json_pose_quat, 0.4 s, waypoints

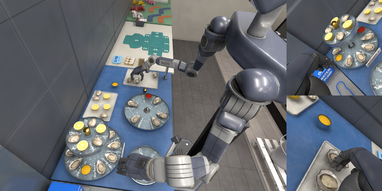R 492 -421 43, 0 0 -100, 100 -6 0, 56, tips 15 11 124, 24 82 125, 6 82 126, -10 41 66, -21 39 60. L 394 389 304, 0 0 -100, -94 34 0, 96, tips 15 12 123, 21 -106 124, 4 -106 125, -13 -107 122, -28 -104 102. Base. Camera 393 577 910, 2 -68 -73, -99 -10 6
{"right": {"position": [0.492, -0.421, 0.043], "rotation": [0.002, -0.729, -0.685, -0.002], "gripper": 0.056, "thumb": [0.015, 0.011, 0.124], "index": [0.024, 0.082, 0.125], "middle": [0.006, 0.082, 0.126], "ring": [-0.010, 0.041, 0.066], "little": [-0.021, 0.039, 0.060]}, "left": {"position": [0.394, 0.389, 0.304], "rotation": [0.001, -0.575, 0.818, -0.001], "gripper": 0.096, "thumb": [0.015, 0.012, 0.123], "index": [0.021, -0.106, 0.124], "middle": [0.004, -0.106, 0.125], "ring": [-0.013, -0.107, 0.122], "little": [-0.028, -0.104, 0.102]}, "base": [0.000, 0.000, 0.000]}

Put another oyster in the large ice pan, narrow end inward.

{"right": {"position": [0.492, -0.420, 0.028], "rotation": [-0.003, -0.730, -0.684, -0.001], "gripper": 0.045, "thumb": [0.015, 0.016, 0.124], "index": [0.024, 0.076, 0.125], "middle": [0.006, 0.077, 0.125], "little": [-0.021, 0.039, 0.059]}}
